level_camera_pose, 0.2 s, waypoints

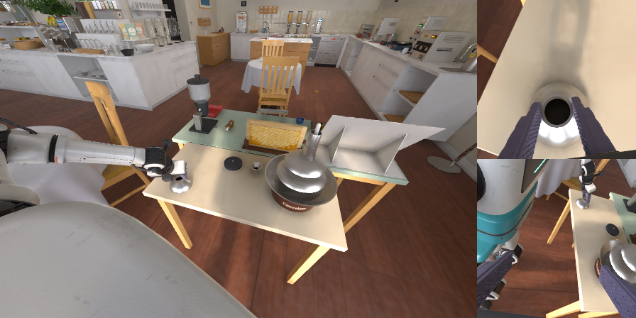R 308 164 -63, -60 67 43, 39 -22 90, 128. L -276 552 489, -7 87 48, 99 0 14, 45. Base. Head 34 42. Camera 602, 0 67 74, 100 0 0
R577541234440567543539478590128 L431638372493587548599500514045 B500500500 E500500

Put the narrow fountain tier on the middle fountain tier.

L431635372494587548599500513036
